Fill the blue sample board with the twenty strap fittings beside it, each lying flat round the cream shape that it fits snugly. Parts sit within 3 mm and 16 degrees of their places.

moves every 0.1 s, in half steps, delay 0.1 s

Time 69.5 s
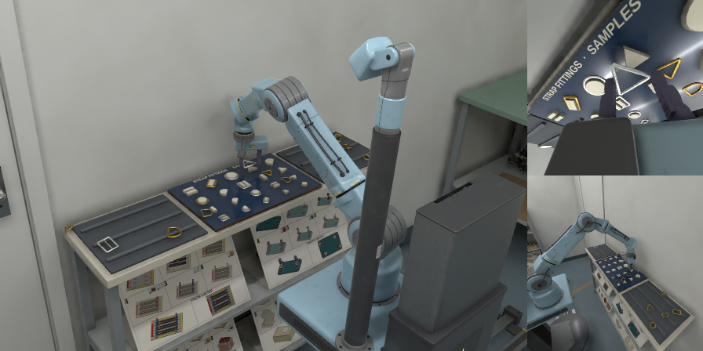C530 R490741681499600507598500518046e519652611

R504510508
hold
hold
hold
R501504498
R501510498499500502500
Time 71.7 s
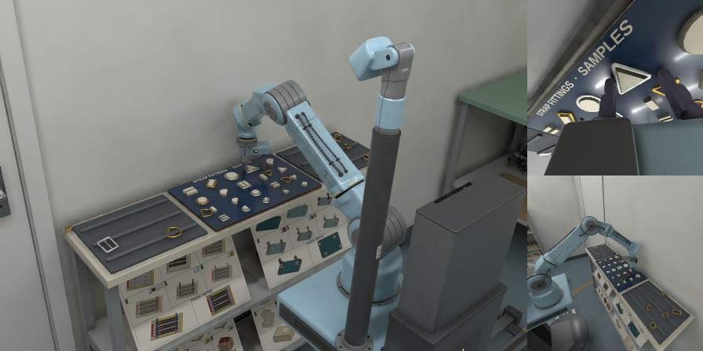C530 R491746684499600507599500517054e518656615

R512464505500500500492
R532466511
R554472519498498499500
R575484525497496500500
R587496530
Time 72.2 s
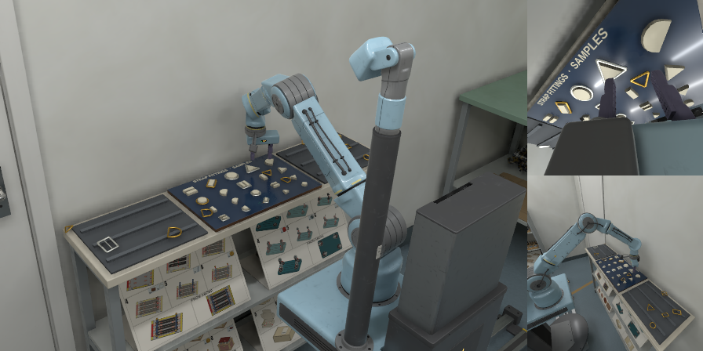C530 R500738687499600506598500518046e523651614

R594500531497498500500
R595500532496496499500
R597500533
R597500533498496499500
R594500531498496499500
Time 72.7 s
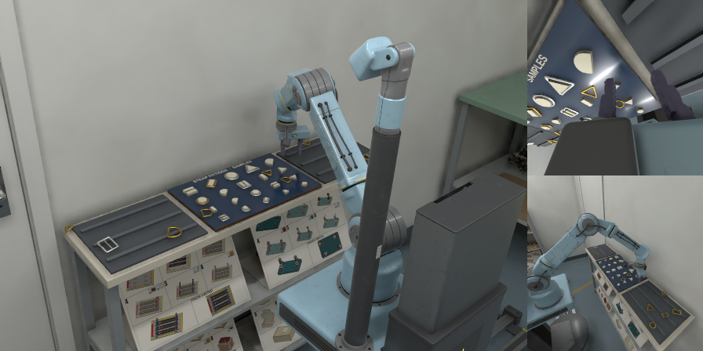C530 R526737696499600503598500520046e537649622

R595500532497496500500
R597500533
R594502534497498500500
R591508531497496500500
R590512530498496499500
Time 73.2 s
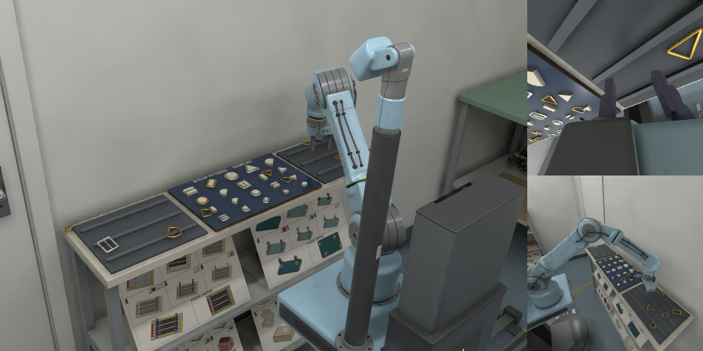C530 R552738704499600501597501524046e551651630

R573518524498498499500
R553522518
R531520510
R515514504500498500500
hold
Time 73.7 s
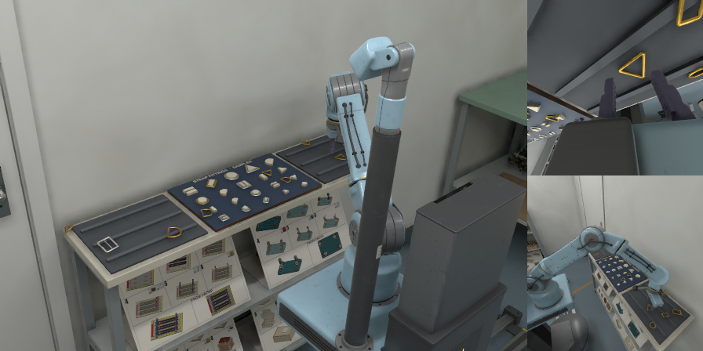C530 R567743709500600500597501525046e561657636

hold
hold
R498508499501502498500
R498518499
R497522500501500498500e489510504
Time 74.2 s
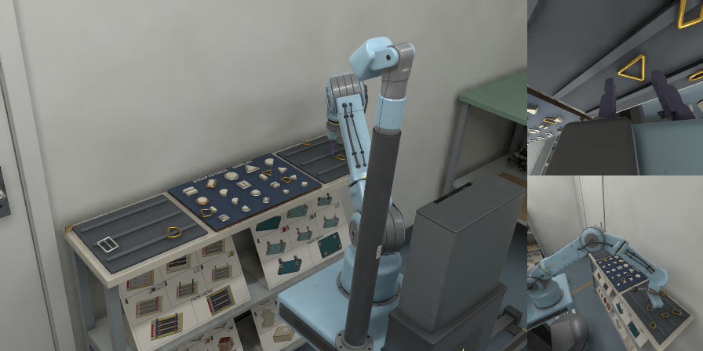C530 R567744709500600500597500525046e561657637

R500520500e491510505
R500512500
R502506501
R502504501
R503502500
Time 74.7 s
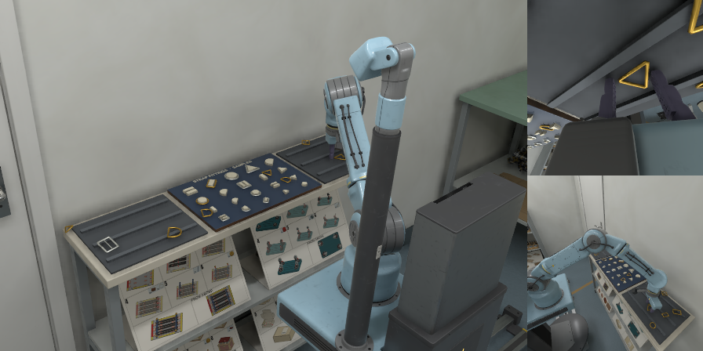C530 R567748709501600500597499526046e559659638

hold
R502500501
R500500500500500500485
R500500500
hold
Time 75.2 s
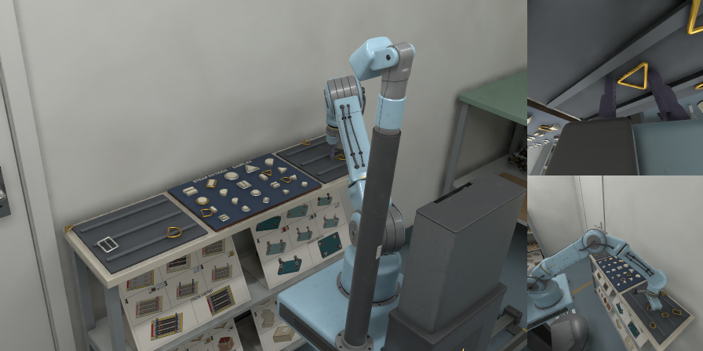C530 R567748709501600500597499526039e560659638

hold
R500498500
R500490500
R500480500500500500490
R496466499500502500500
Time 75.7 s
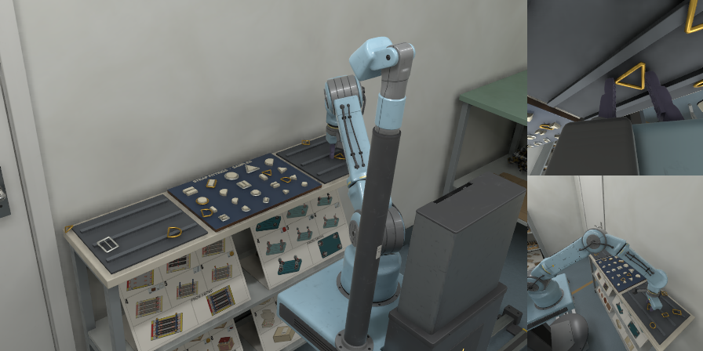C530 R567747709501600500597499526038e560659638

R488458495500506500500
R473462488500512500500
R457472483500520500500
R439484476498528499500
R428494471498534499500
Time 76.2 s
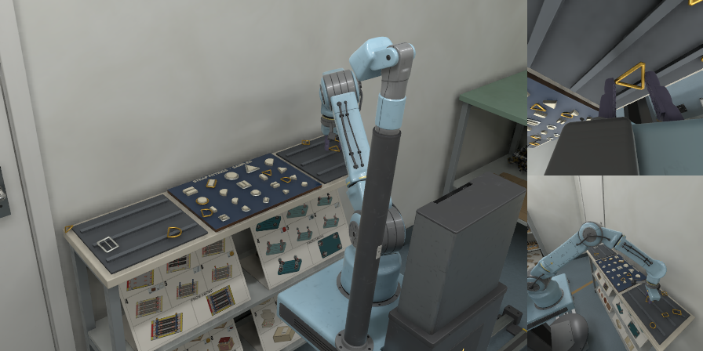C530 R560738707501600501599499514038e556654633

R425500469500538500500
R425500469500538500500
R425500469500536500500
R425500469500536500500
R426500467499538502500
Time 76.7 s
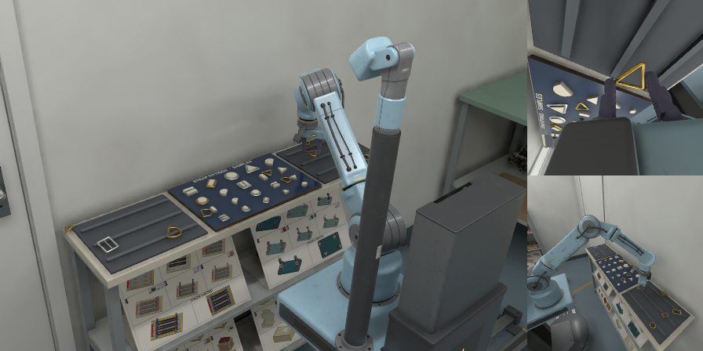C530 R540738698501600501598499479038e542651626

R427500469499536502500
R429506470500536500500
R433514471500534500500
R447522477500528500500
R460524483500520500500
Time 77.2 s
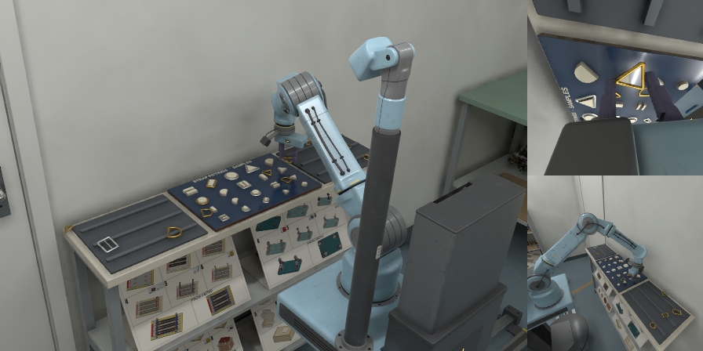C530 R522739691500600500587500450038e528651618

R476520491500512500500
R491514495
hold
R498502499
hold
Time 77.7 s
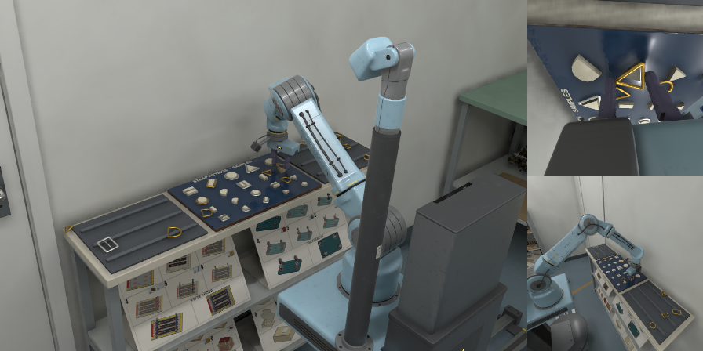C530 R516744688500600500581500441038e524654617

hold
R501504498
R503510497497502500500
R503512497
R503510500500500500500
R500510500
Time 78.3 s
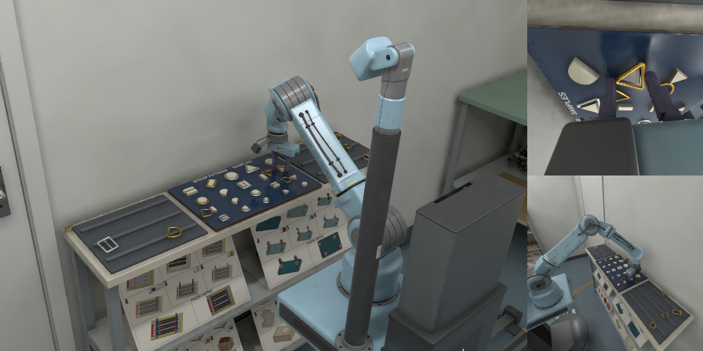C530 R517745687500600499581499441038e524654618

R500510500
R500508500
hold
hold
R500500500
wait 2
R500500500500500500510
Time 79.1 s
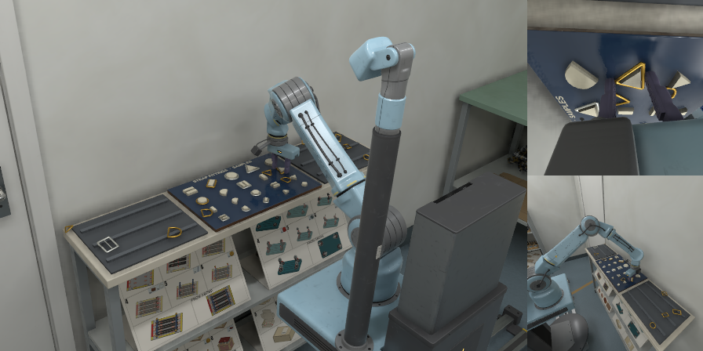C530 R517747687500600500581500441038e523655618

R500500500500500500508
hold
hold
R499496502
R495488503
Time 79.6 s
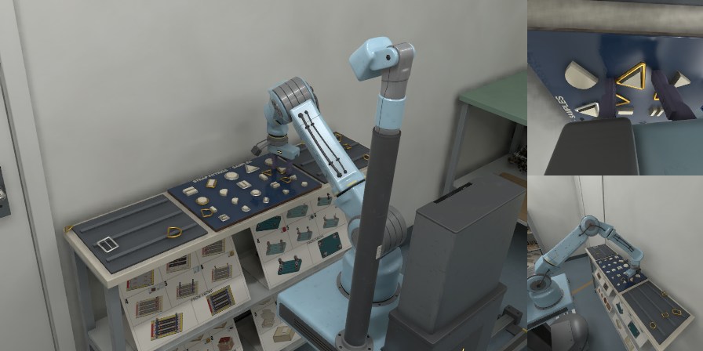C530 R517747687500600500581500441046e523655618

R497478500
R499470492
R506470471500504500493e499472470
R512478448500506503500e500458456
R515490435500506503500
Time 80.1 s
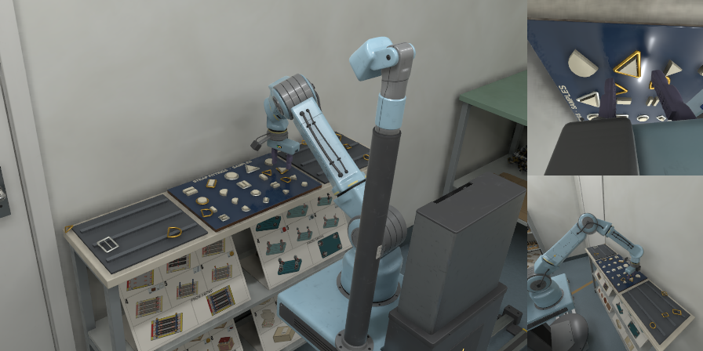C530 R517741685500600500580500440044e524651614

R518504434500506503500
R512512451
R506508474500502500500
R500506490
hold
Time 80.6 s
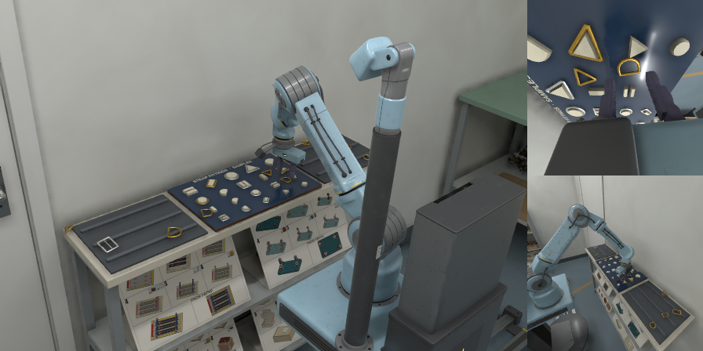C530 R520742671498600500577502437039e525643606

hold
hold
R500510500500498497500
R498518499501496496500
R498520499
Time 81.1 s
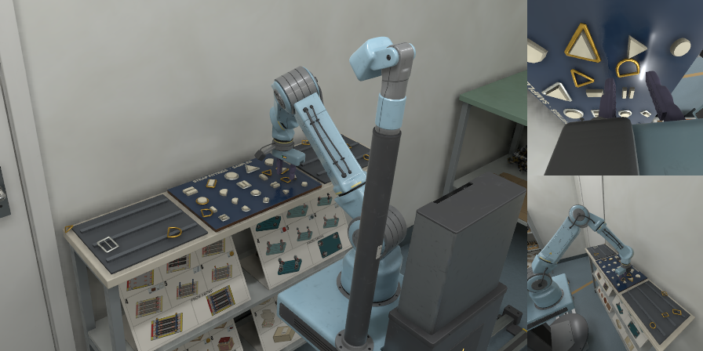C530 R520744671499600500578501438039e524643606

R501518498500498500500
R500514500
R500508500
R501504498
hold
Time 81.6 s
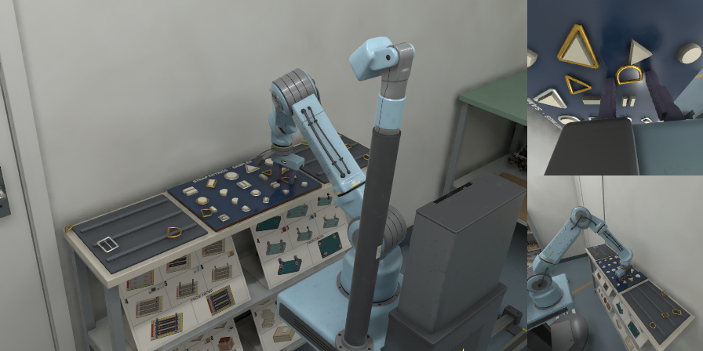C530 R520747670500600500579500439039e523645607

R501500498
R501500498500500500485
hold
hold
hold
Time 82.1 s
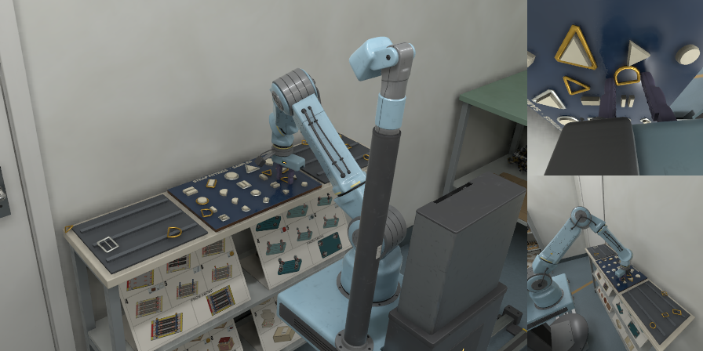C530 R520747670500600500579500439034e523645607

R500498500
R500490500
R500480500
R498470499500498500500
R495464496500494500500
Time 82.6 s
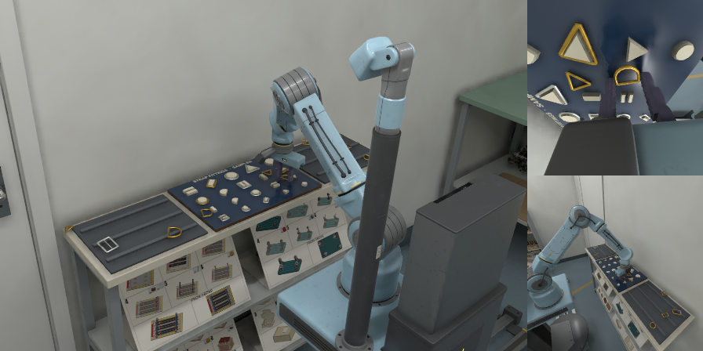C530 R520744670500600500579501439033e523644606

R491466492500486500500
R485474487500478500500
R478486479500470500500
R475496474500464500500
R475500474500462500500
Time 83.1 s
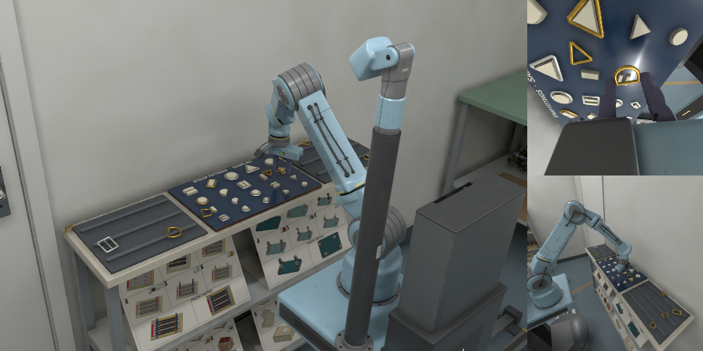C530 R517738667500600500588501452033e526639602

R473500473500460500500
R475500474501462498500
R475500474501462498500
R474500471500460500500
R476500472500460500500
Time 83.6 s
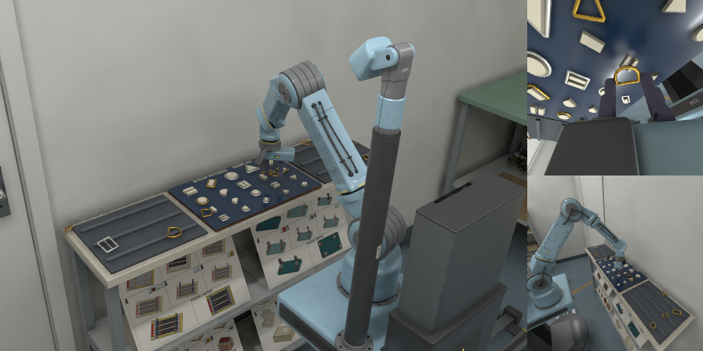C530 R510738660500600501599500487033e526636598

R478500474500462500500
R476500472498460499500
R476500472500462500500
R476500472500462500500
R479500472500460500500
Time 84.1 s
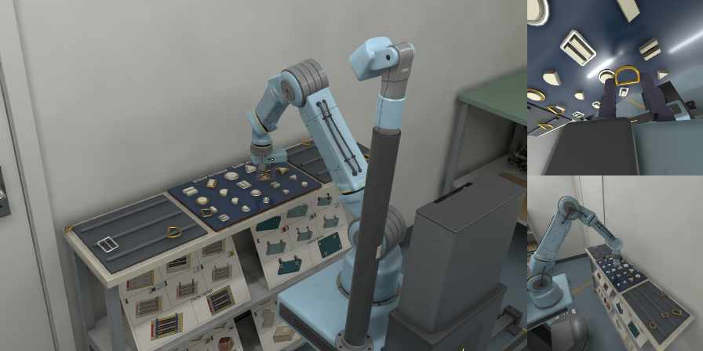C530 R503738653500600501597500524033e528634595

R479500475500460500500
R479500475500462500500
R479500472500462500500
R479500472500460500500
R479500475500462500500
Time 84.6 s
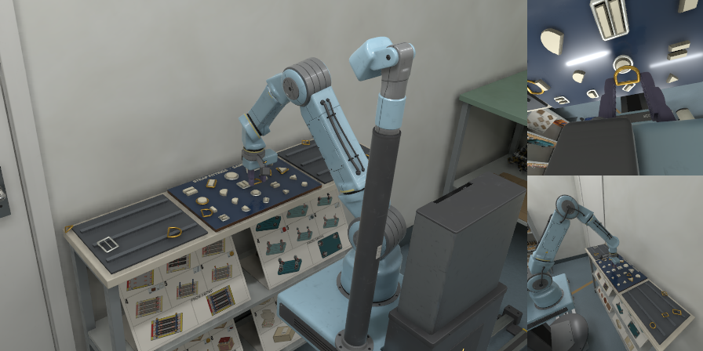C530 R497738644500600501579499561033e529632593

R479500475500462500500
R480500473500460500500
R482500475500460500500
R481500476500462500500
R481500476500462500500
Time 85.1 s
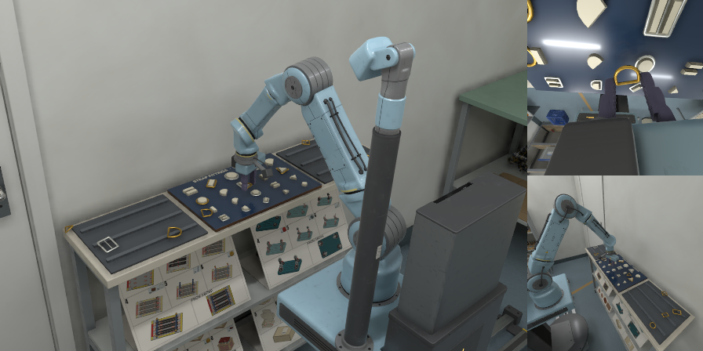C530 R492738638500600501552499586033e529631592

R481500476500462500500
R482506478500462500500
R484514479500464500500
R487520484498470499500
R490522487500478500500
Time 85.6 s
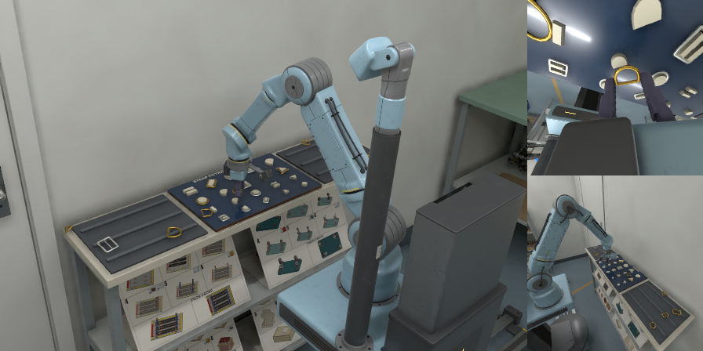C530 R487739632500600501521499598033e529631591

R495520493500488500500
R498516496
hold
hold
hold
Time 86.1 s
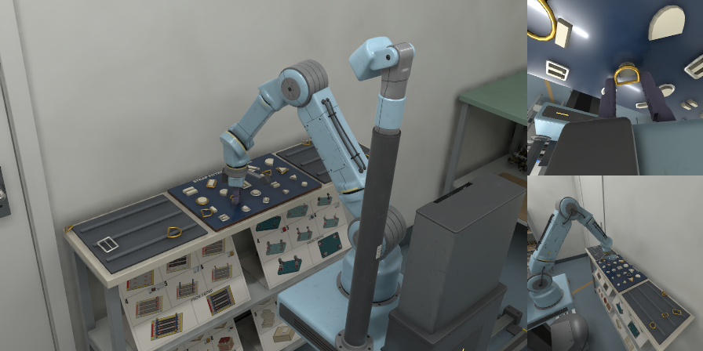C530 R486744630500600501511499599033e527633593

R499504502
R499508504
R500512503
R500512500e490506500
R500512500
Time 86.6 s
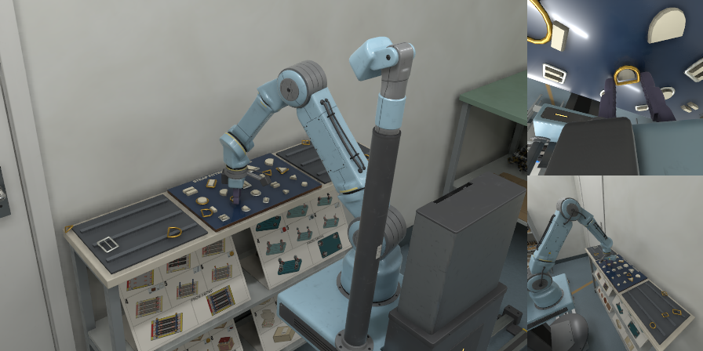C530 R486746631500600501511499599033e526634594

R500510500
R500508500
hold
R500502500
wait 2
R500502500500500500510
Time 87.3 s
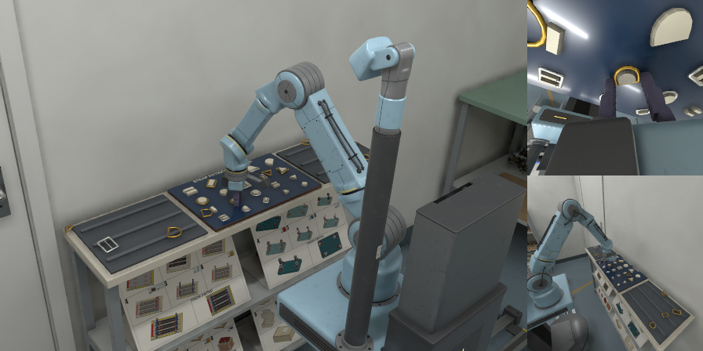C530 R486748631500600501511499599033e525635594

R500502500500500500506
hold
hold
R498498499
R500488497
R501474498
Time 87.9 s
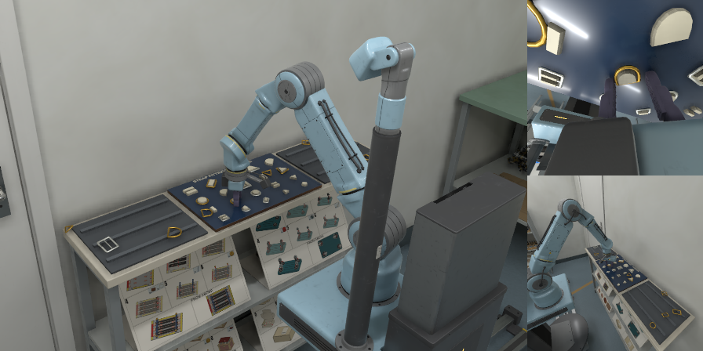C530 R486747631500600501511499599039e525635594

R503462505500498500500
R510462519500492500500
R520468535500484500500
R533478551499478502500
R542490566499472502500
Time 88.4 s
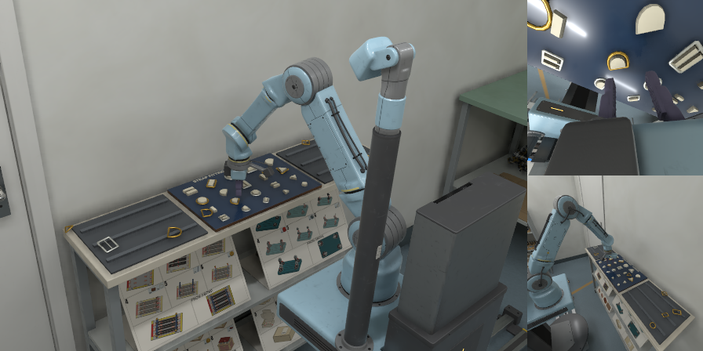C530 R488739634500600501505499600039e530632593

R549498576499468502504
R549502576500466500500
R549500579500466500500
R549500579500466500497
R547504578500466503500
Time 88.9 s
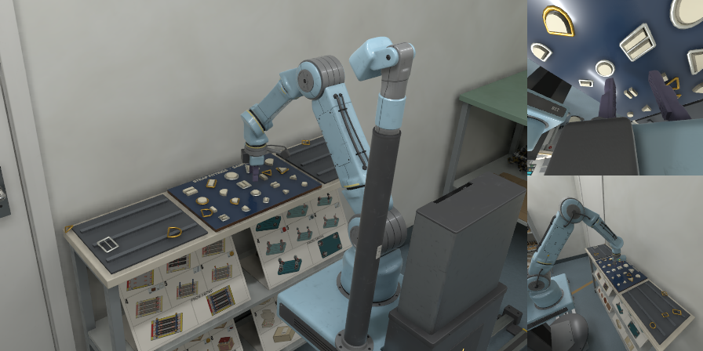C530 R500738654500600500476500597043e539634605

R547508575500468503500
R542514566500472500500
R532518552500478500500
R522518533502486501500
R512514517502494501500
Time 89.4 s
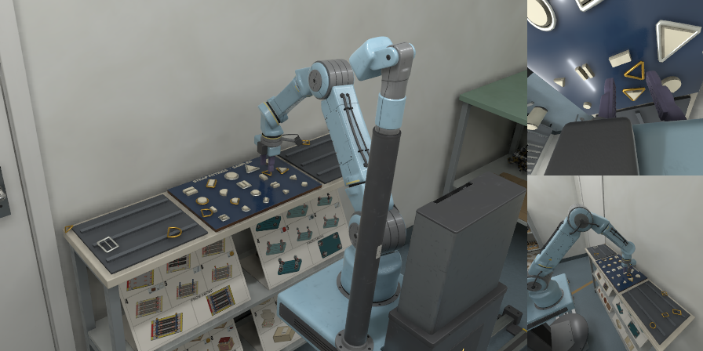C530 R512740672499600500450500587040e547640618

R503510505500498500500
R499504502
hold
hold
R500508500501500498500
R500516500
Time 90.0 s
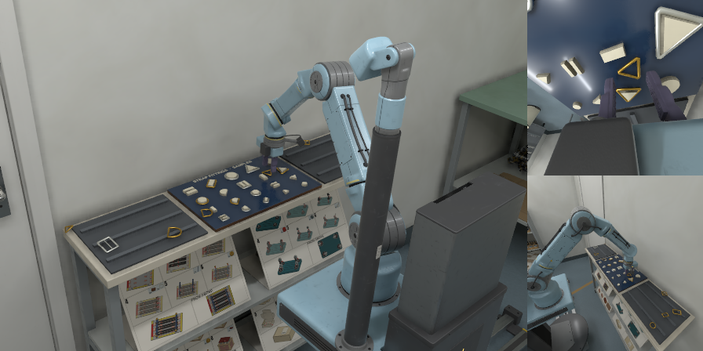C530 R513742675499600500447499585040e548642620

R500520500501500498500
R500518500
R500514500
R500510500
R500504503
